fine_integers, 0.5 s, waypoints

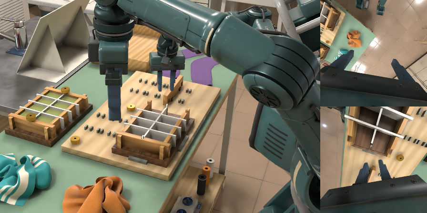R 327 -482 136, 0 0 -100, 100 10 0, 29. L 469 117 447, 0 0 -100, 0 100 0, 110. Base. Camera 438 844 867, -6 -85 -52, -100 5 3
32667,-48168,13576,21068,23285,43,2922,46881,11738,44680,2,31415,-11,11000,0,0,0

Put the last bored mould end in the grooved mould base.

29645,-59587,12362,26274,17300,-55,2922,46888,11740,44674,2,31414,-3,11000,-2,2,1
